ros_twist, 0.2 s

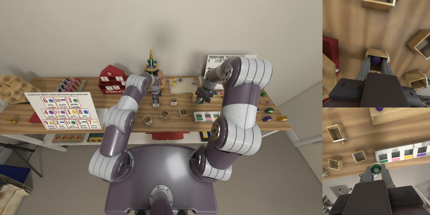R 450 -270 189, 0 0 -100, 1 -100 0, 29. L 557 43 50, -1 0 -100, -100 0 1, 34. Base. Head 0 57. Camera 14 -1 790, 54 0 -84, 0 -100 0

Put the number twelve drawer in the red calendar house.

right_twist: {linear: {x: 0.000, y: 0.000, z: 0.000}, angular: {x: 0.00, y: 0.00, z: 0.00}}
right_gripper: {position: 0.000}
left_twist: {linear: {x: -0.001, y: -0.002, z: -0.032}, angular: {x: 0.00, y: -0.01, z: 0.03}}
left_gripper: {position: 0.040}
cmd_vel: {linear: {x: 0.000, y: 0.000}, angular: {z: 0.00}}
head: {pan: 0.00, tilt: 0.00}
